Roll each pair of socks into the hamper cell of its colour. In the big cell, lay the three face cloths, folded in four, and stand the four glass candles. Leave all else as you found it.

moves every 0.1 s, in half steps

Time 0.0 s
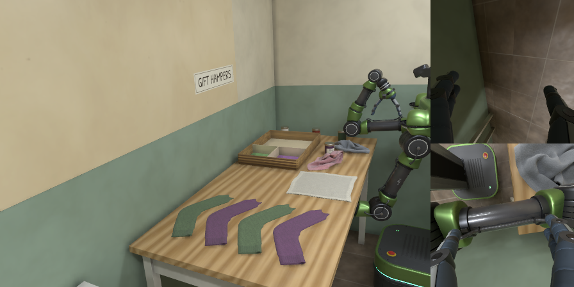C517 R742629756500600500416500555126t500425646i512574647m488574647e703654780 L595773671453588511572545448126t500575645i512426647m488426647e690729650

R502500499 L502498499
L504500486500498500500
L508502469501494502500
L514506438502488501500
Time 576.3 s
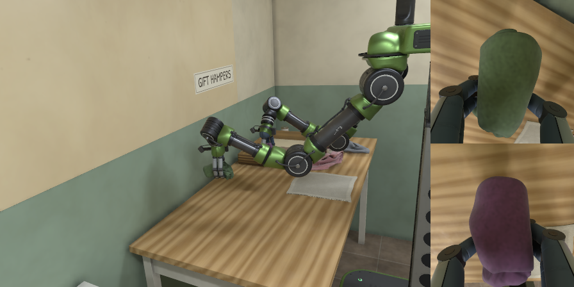C517 R546639638497600495551505586024t500479645i512520646m488521646e630627641 L490639593501600508521492597025t500521645i512479647m488479646e564616551

B500496500
B501497500
hold
hold
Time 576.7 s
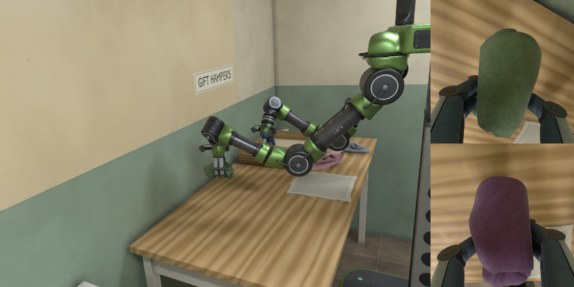C517 R546639639497600495551505586024t500479645i512520646m488521646e631627642 L491639594501600508521492597025t500521645i512479647m488479646e565616553

B500499500
B500497500
B500495500
B500494500
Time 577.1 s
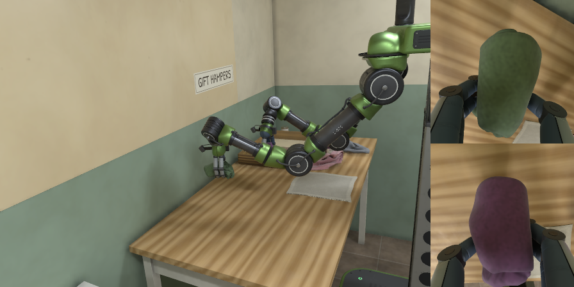C517 R547639640498600496551505586024t500479645i512520646m488521646e631627643 L491639595501600508521492597025t500521645i512479647m488479646e565616554

B501493500
B501492500
B501491500
B501490500
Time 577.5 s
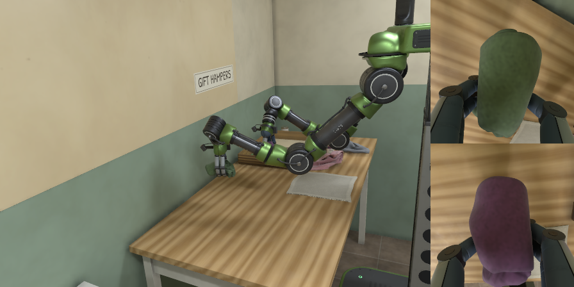C517 R548639643498600495551505586024t500479645i512520646m488521646e633627647 L492639598501600508521492597025t500521645i512479647m488479646e566616557

B501490500
B501490500
B501490500
B501490501
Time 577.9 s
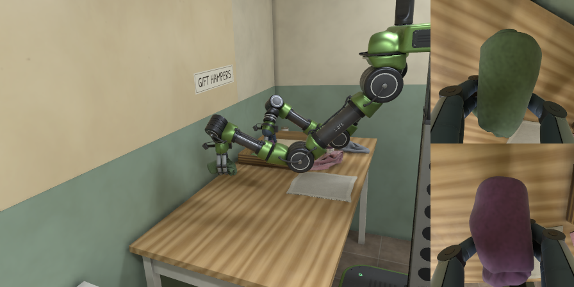C517 R550639647497600495551505586024t500479645i512520646m488521646e634627651 L494639602501600508521492597025t500521645i512479647m488479646e568616561

B501490501
B501491500
B501492499
B501493500
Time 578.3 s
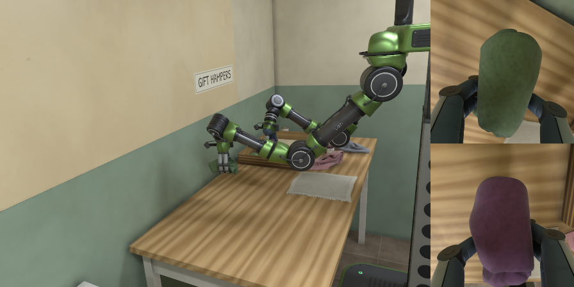C517 R552639651497600495551505586024t500479645i512520646m488521646e636627654 L496639606501600508521492597025t500521645i512479647m488479646e570616564

B501494500
B500495500
hold
B500498500
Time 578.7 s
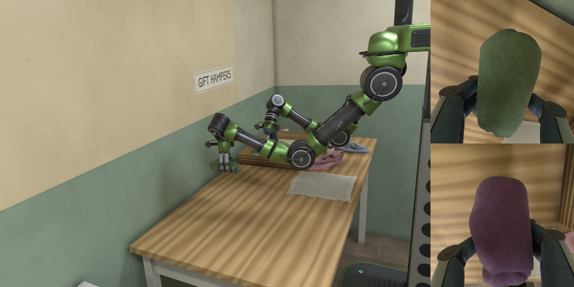C517 R552639653497600495551505586024t500479645i512520646m488521646e637627656 L497639608501600507521492597025t500521645i512479647m488479646e571616566

hold
B500499500
B500498500
B501496500
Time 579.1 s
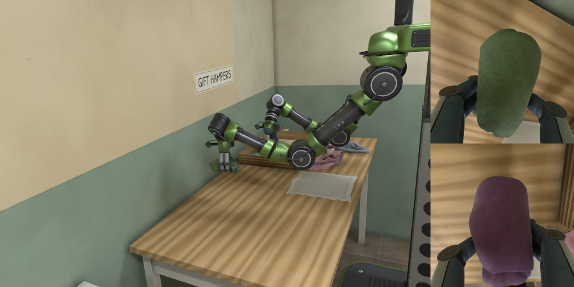C517 R553639653498600496551505586024t500479645i512520646m488521646e637627657 L497639608501600508521492597025t500521645i512479647m488479646e571616567

B501494500
B501493500
B501492500
B501491500
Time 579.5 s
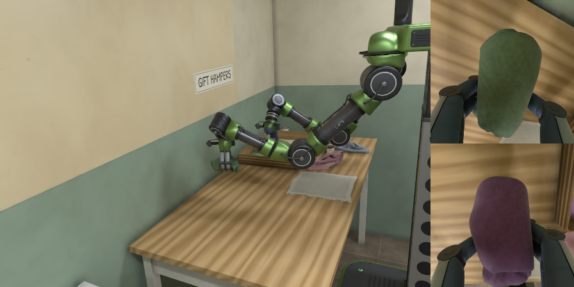C517 R554639656497600495551505586024t500479645i512520646m488521646e638627660 L498639611501600508521492597025t500521645i512479647m488479646e572616570

B501491500
B501490500
B501490500
B501490501
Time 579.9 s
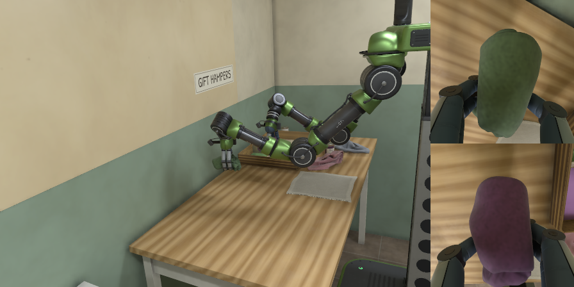C517 R555639660497600496551505586024t500479645i512520646m488521646e640627663 L500639615501600508521492597025t500521645i512479647m488479646e574616574

B501490500
B501490500
B500491500
B500492500
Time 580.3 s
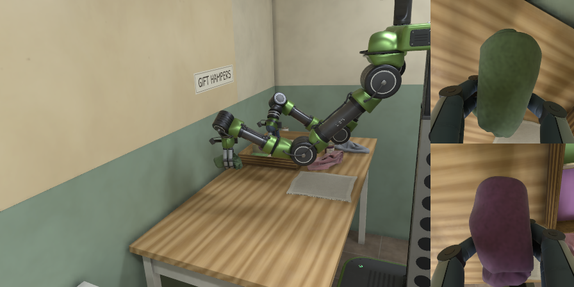C517 R557639664497600495551505586024t500479645i512520646m488521646e642627667 L501639619501600508521492597025t500521645i512479647m488479646e576616577

B501493500
B501494500
B501495500
B500496500
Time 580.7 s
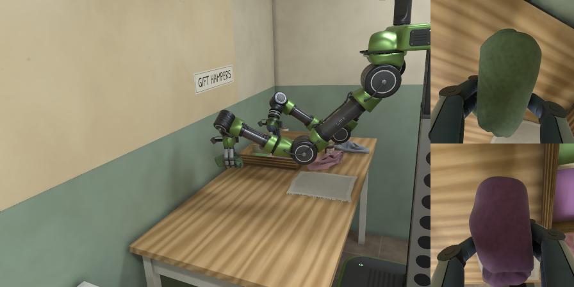C517 R558639666498600495551505586024t500479645i512520646m488521646e643627670 L502639621501600508521492597025t500521645i512479647m488479646e577616580

hold
hold
B500499500
B500497500
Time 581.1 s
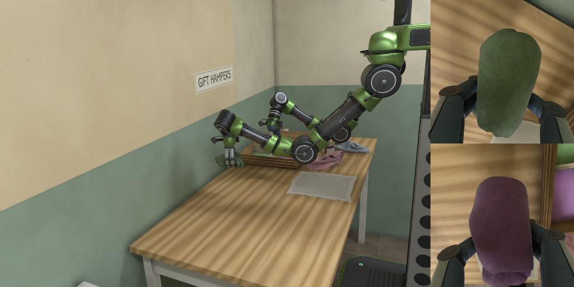C517 R559639667497600496551505586024t500479645i512520646m488521646e643627670 L503639622501600508521492597025t500521645i512479647m488479646e577616581

B501496500
B501495500
B501493500
B501492500
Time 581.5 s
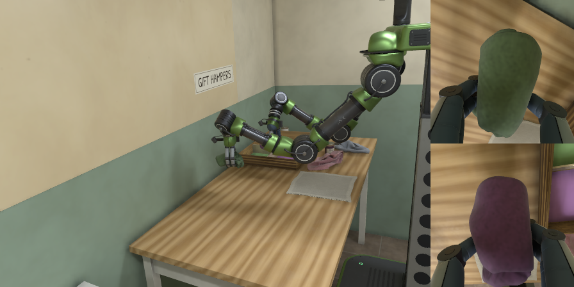C517 R559639669498600496551505586024t500479645i512520646m488521646e644627673 L504639624501600508521492597025t500521645i512479647m488479646e578616583

B501491500
B501491500
B501490500
B501490500
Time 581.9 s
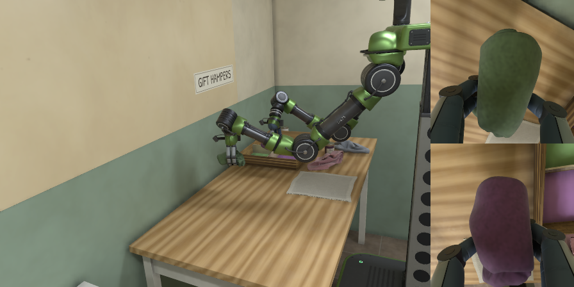C517 R561639673497600496551505586024t500479645i512520646m488521646e645627676 L505639627501600508521492597025t500521645i512479647m488479646e579616586

B501490500
B501490500
B501490500
B501491500
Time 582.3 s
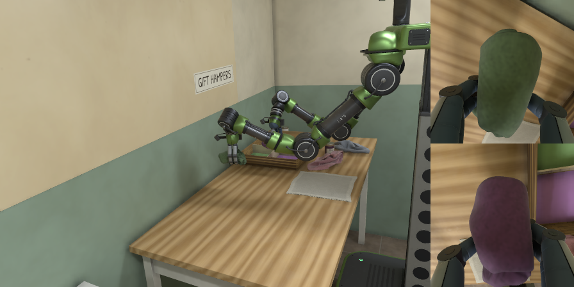C517 R563639677497600495551505586024t500479645i512520646m488521646e647627680 L507639632501600508521492597025t500521645i512479647m488479646e581616590

B500492500
B500493500
B501495500
B501496500
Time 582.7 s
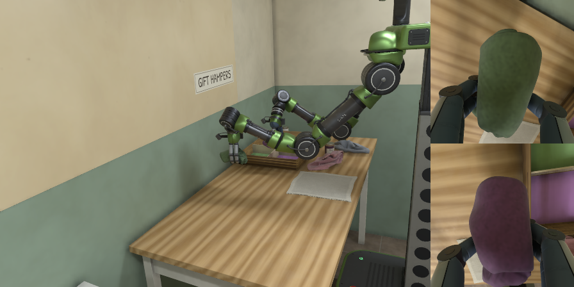C517 R564639680497600495551505586024t500479645i512520646m488521646e649627683 L508639634501600508521492597025t500521645i512479647m488479646e582616593

hold
B500499500
B500499500
B500498500
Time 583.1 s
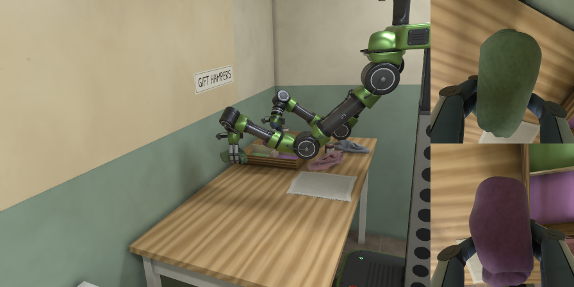C517 R564639680497600495551505586024t500479645i512520646m488521646e649627684 L509639635501600508521492597025t500521645i512479647m488479646e583616594

B500496500
B500495500
B501494500
B501492500
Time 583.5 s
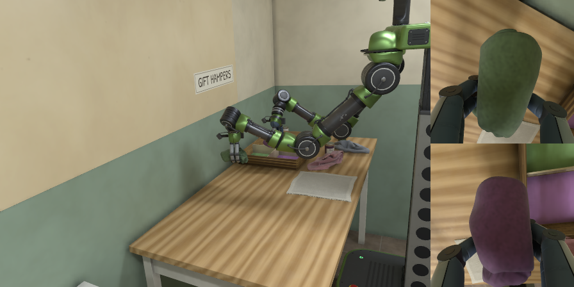C517 R565639682497600496551505586024t500479645i512520646m488521646e650627686 L510639637501600508521492597025t500521645i512479647m488479646e584616596

B501490500
B501490501
B501489500
B501487500
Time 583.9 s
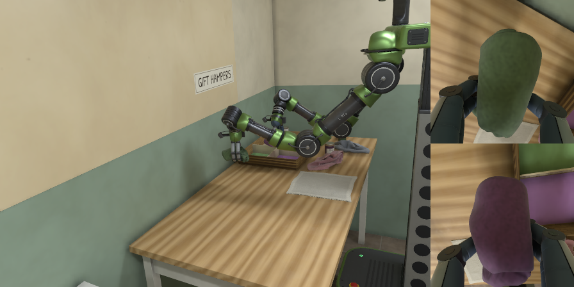C517 R567639686497600495551505586024t500479645i512520646m488521646e651627690 L511639641501600508521492597025t500521645i512479647m488479646e585616600

B501486500
B502486500
B502485500
B502484500
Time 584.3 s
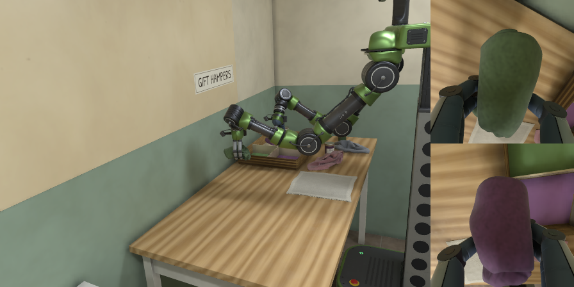C517 R569639692497600496551505586024t500479645i512520646m488521646e654627696 L514639647501600508521492597025t500521645i512479647m488479646e588616606

B501484500
B501483500
B502483500
B502483500
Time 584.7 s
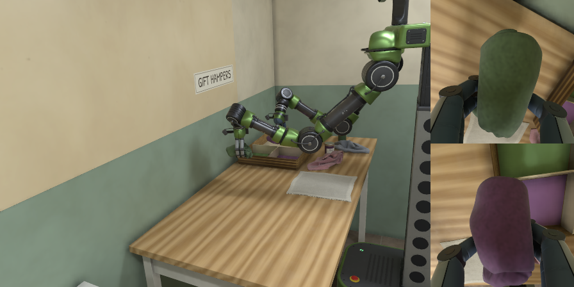C517 R572639698497600496551505586024t500479645i512520646m488521646e657627702 L517639653501600508521492597025t500521645i512479647m488479646e591616612

B502483500
B502483501
B502484501
B501484500
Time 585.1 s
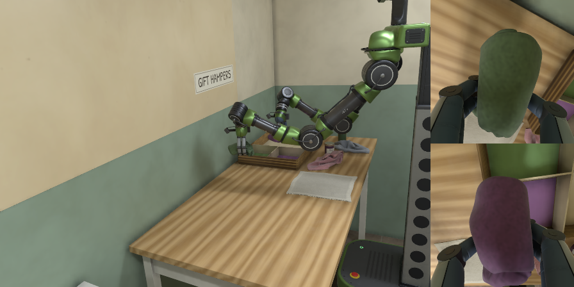C517 R575639705497600495551505586024t500479645i512520646m488521646e660627709 L519639660501600508521492597025t500521645i512479647m488479646e594616619

B501484499
B501485500
B501486500
B501487500
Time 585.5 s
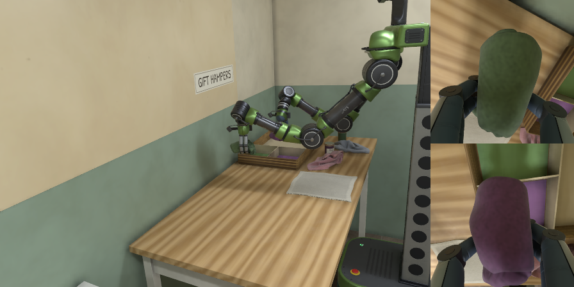C517 R578639711497600495551505586024t500479645i512520646m488521646e662627715 L522639666501600508521492597025t500521645i512479647m488479646e597616625

B502488500
B502489500
B501491500
B500492500
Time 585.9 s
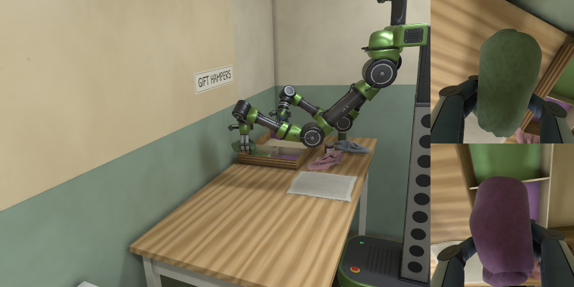C517 R580639716498600495551505586024t500479645i512520646m488521646e664627720 L524639671501600507521492597025t500521645i512479647m488479646e598616630

B501493500
B501494500
B500496500
hold
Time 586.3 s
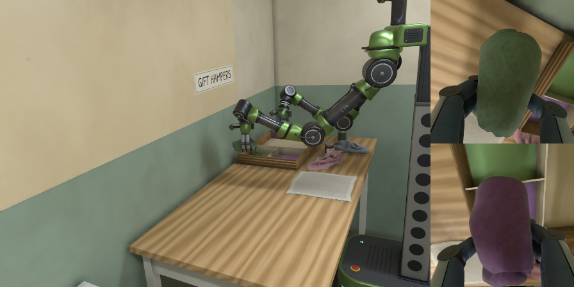C517 R581639718498600495551505586024t500479645i512520646m488521646e665627722 L525639673501600508521492597025t500521645i512479647m488479646e599616632

R502498499
hold
hold
hold
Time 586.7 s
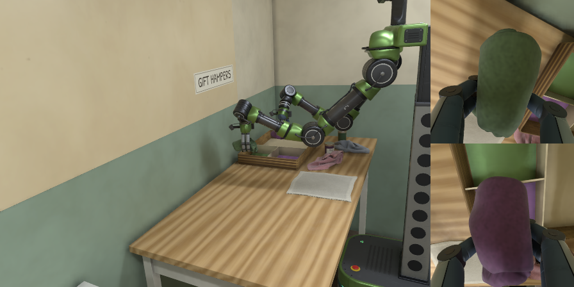C517 R581639718498600496551505586024t500479645i512520646m488521646e665627722 L525639673501600508521492597025t500521645i512479647m488479646e600616632

hold
hold
hold
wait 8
R504510501
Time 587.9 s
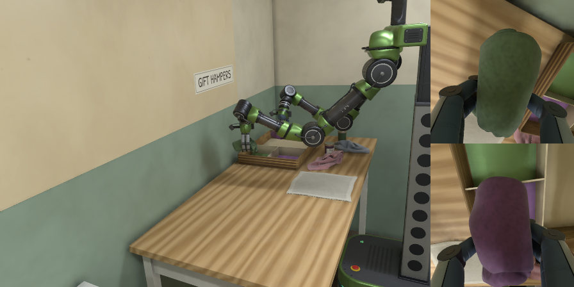C517 R581639718497600495551505586024t500479645i512520646m488521646e665627722 L525639673501600508521492597025t500521645i512479647m488479646e599616632

R508524500502498499500
R512544499
R514558498504498499500
R516568498506498498500
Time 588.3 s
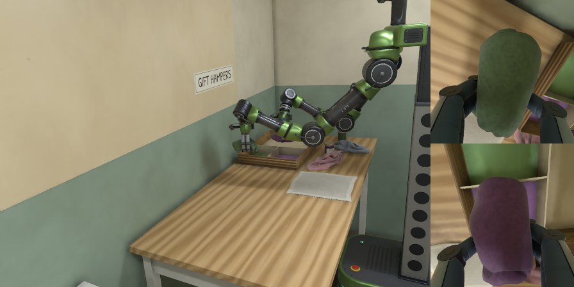C517 R582644718498600496550504586024t500479645i512520646m488521646e668629721 L525639673501600508521492597025t500521645i512479647m488479646e599616632

R516572498506498498500
R516574498505496496500
R514576498
R510576499
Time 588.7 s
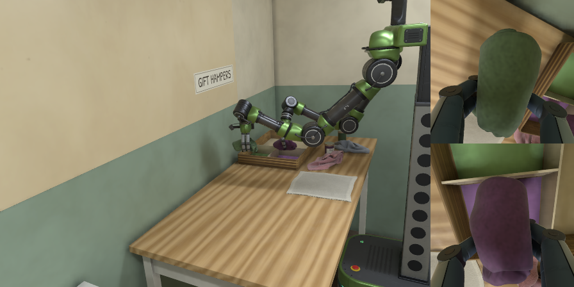C517 R584656718500600499549501587024t500479645i512520646m488521646e673631720 L525639673501600508521492597025t500521645i512479647m488479646e599616632

R508576500
R506576498
R506574498
R506564498
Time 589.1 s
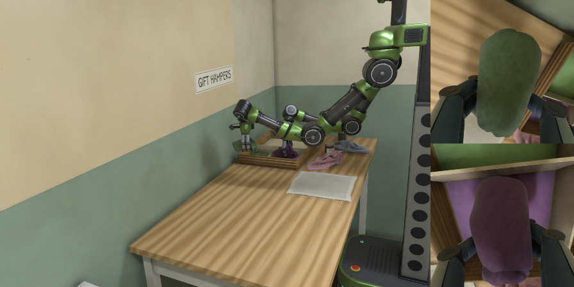C517 R585669717500600499549500587024t500479645i512520646m488521646e676633719 L525639673501600508521492597025t500521645i512479647m488479646e599616632

R504550501501500502500
R504530501
hold
hold
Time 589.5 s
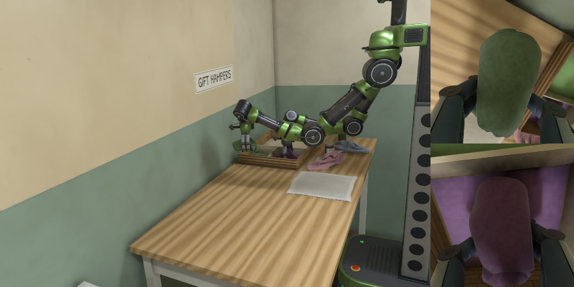C517 R585675717500600500549500587024t500479645i512520646m488521646e678634719 L525639673501600508521492597025t500521645i512479647m488479646e599616632

hold
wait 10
Rt500495501i500505501m500505501
Rt500479502i500520502m500520502
Rt500466501i500532501m500533501
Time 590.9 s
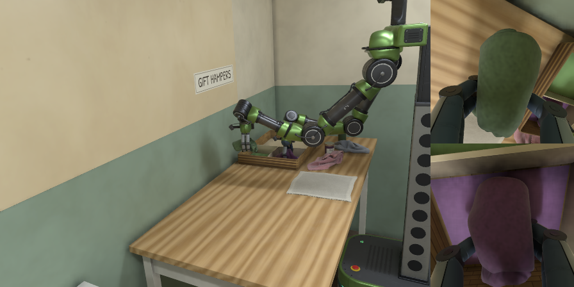C517 R585675717500600500549500587037t500473646i512526648m488527647e678634719 L525639673501600508521492597025t500521645i512479647m488479646e599616632

Rt500468499i500532499m500531499
Ri500521498
hold
hold
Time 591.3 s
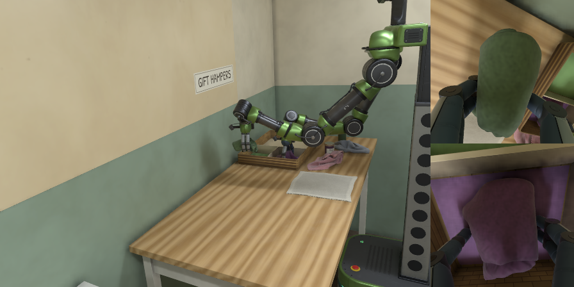C517 R585675717500600500549500587098t500442645i512557647m488557647e678634719 L525639673501600508521492597025t500521645i512479647m488479646e599616632

Rt500499500
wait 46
Rt500491500i500509500m500509500
Rt500489500i500511500m500511500
hold
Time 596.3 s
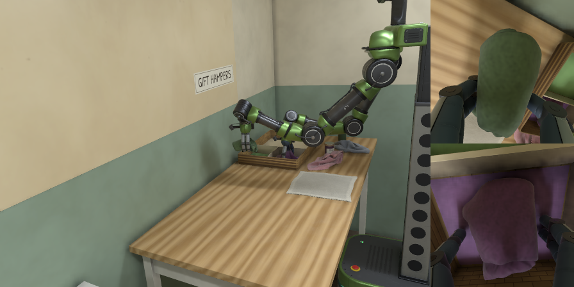C517 R585675717500600500549500587118t500432645i512567647m488567647e678634719 L525639673501600508521492597025t500521645i512479647m488479646e599616632

hold
hold
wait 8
R502486501 L504498507500502500500
R502472501 L505498517
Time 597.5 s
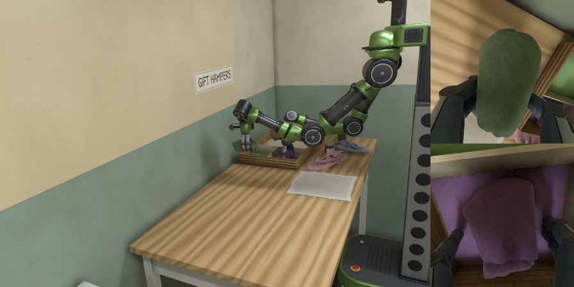C517 R585675717500600500549500587122t500430645i512569647m488569646e678634719 L525639673501600508521492597025t500521645i512479647m488479646e599616632

R502450501 L506498529498506501500
R504434501 L507500540498506501500
R505422503 L509500545496508501500
R510420506 L510500549498508501500
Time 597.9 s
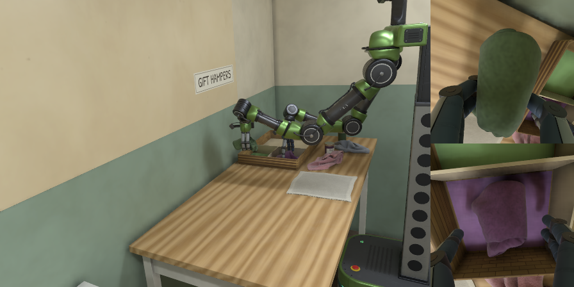C517 R585665718499600500549500587122t500430645i512569647m488569646e677634719 L526639679502600506525494597025t500521645i512479647m488479646e599614635

R515418510500502500500 L510500549498510501500
R523420514500504500500 L510498549499508502500
R528422517500506500500 L510500549499508502500
R533426520499506498500 L510500549498508501500
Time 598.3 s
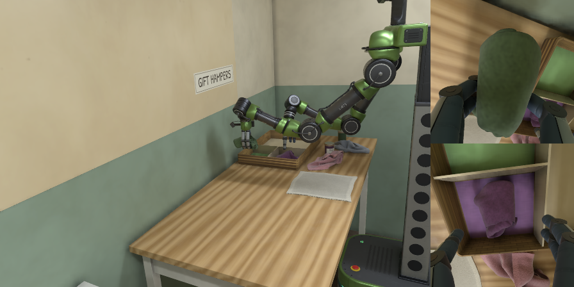C517 R589652720499600500550501586122t500430645i512569647m488569646e675633720 L527640687501600505529495595025t500521645i512479647m488479646e599613639

R535426521499506498500 L510500549498510501500
R535428521499506498500 L507500548498508501500
R530438519 L507498542498508501500
R525450514500504500500 L507498533498506501500
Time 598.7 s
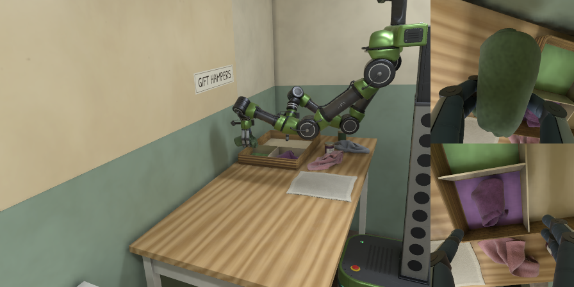C517 R594641723500600499553501585122t500430645i512569647m488569646e675632722 L528640694501600504534496594025t500521645i512479647m488479646e598610643

R517468510 L506498521
hold
hold
hold
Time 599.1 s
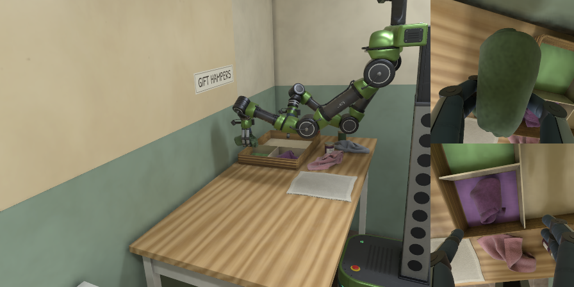C517 R595639724500600500554501584122t500430645i512569647m488569646e674632722 L529640696501600503535496594025t500521645i512479647m488479646e598609645

hold
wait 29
L507500510498502501500
L513502523
L523504544498504501500
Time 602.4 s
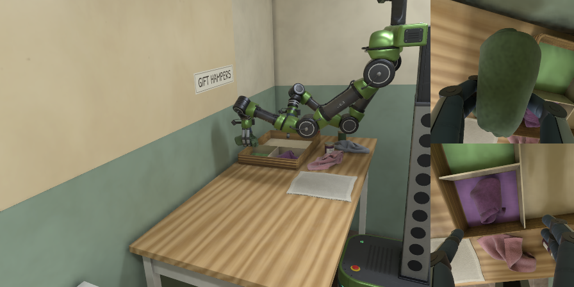C517 R595639724500600500554500584122t500430645i512569647m488569646e674632722 L529640698501600503536497593025t500521645i512479647m488479646e598609646

L529504558499506502500
L534506569499506502500
L535508571498506501500
L535508573498506501500
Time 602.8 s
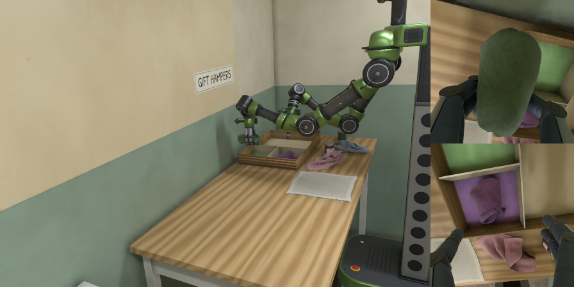C517 R595639724500600500554500584122t500430645i512569647m488569646e674632722 L534642709501600502539498592025t500521645i512479647m488479646e600609651

L535508573500508500500
L535508573500508500500
L535508573501508502500
L535510573499508502500
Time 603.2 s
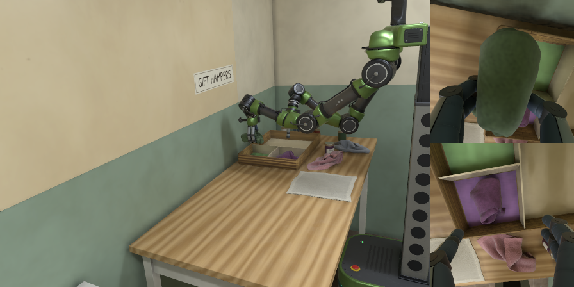C517 R595639724500600500554500584122t500430645i512569647m488569646e674632722 L540643721501600501543499590025t500521645i512479647m488479646e602607656

L535512571499508502500
L536518569
L533526566498506501500
L530540556500506500500
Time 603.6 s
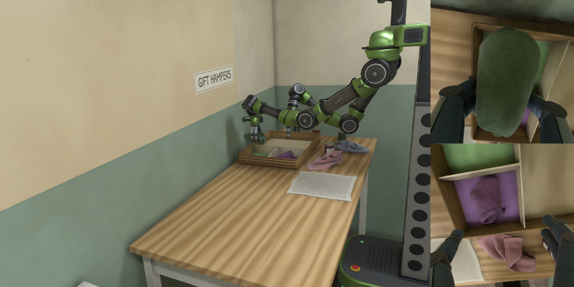C517 R595639724500600500554501584122t500430645i512569647m488569646e674632722 L545647732500600500546500589025t500521645i512479647m488479646e604604662

L525554545
L521566531500504500500
L517572522501504502500
L512574513
